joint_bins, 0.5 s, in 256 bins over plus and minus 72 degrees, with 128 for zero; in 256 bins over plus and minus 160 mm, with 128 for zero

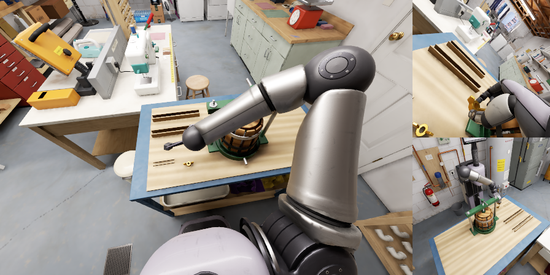R joints 130 23 47 129 -118 -61 122, 441 -16 1003, 5 3 -100, 99 -15 4, 8, tips 13 24 104, 13 54 105, 6 37 56, -8 35 50. Torso joints 826. Base. Head -10 56. Camera 121 -13 1487, 55 -10 -83, -17 -98 0

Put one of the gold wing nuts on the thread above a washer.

159 158 132 138 159 115 105 0 128 130 127 128 126 127 128 129 126 128 129 126 128 128 128 128 128 128
